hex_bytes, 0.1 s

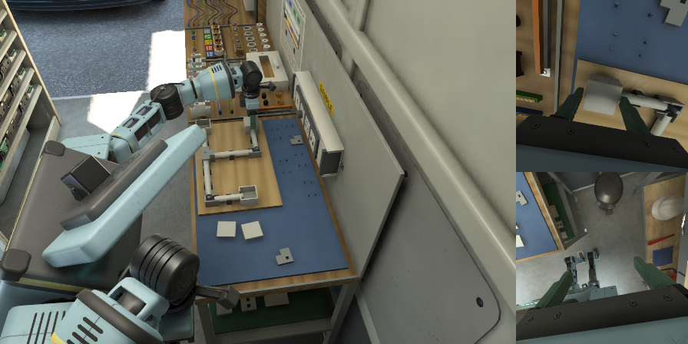R -123 670 267, 0 100 0, 13 0 -99, 110. L -19 938 1189, 1 100 1, 15 1 -99, 66. Base. Camera 1009, 0 72 69, 100 -1 0

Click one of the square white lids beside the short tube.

80080080080080080000080080080080080080058C800800800
